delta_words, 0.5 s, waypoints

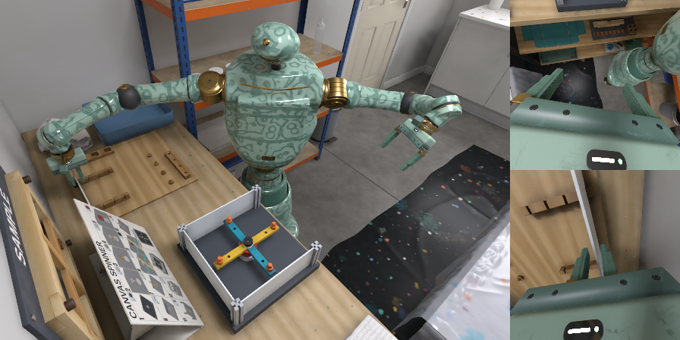R -617 826 792, 0 100 1, -79 0 -62, 22. L 507 660 799, -54 83 -14, -26 -1 96, 110. Base. Camera 934, 3 68 73, 100 -4 0

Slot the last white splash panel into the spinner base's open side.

R down 14 tipaway 0 L right 0 B500500500
